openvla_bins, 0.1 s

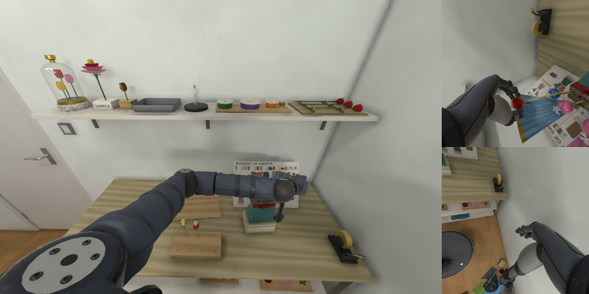R 472 380 150, -32 92 24, 69 5 72, 96, tips 15 -12 123, 21 106 124, 4 106 125, -13 107 122, -28 104 102. L 300 159 651, 5 -5 100, -98 -19 4, 26, tips 15 -27 124, 23 -67 125, 6 -69 125, -10 -42 56, -22 -42 51. Base. Head 34 32. Camera 845, 0 -85 -52

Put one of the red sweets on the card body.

128 128 128 128 128 128 255 128 128 128 128 128 128 128 128 128 128 128 128 128 128 128 128 128 130 129 128 129 30 128 128 128 128 128 128 128 128 128 128 128 128 128 128 128 128 128 128 128 128
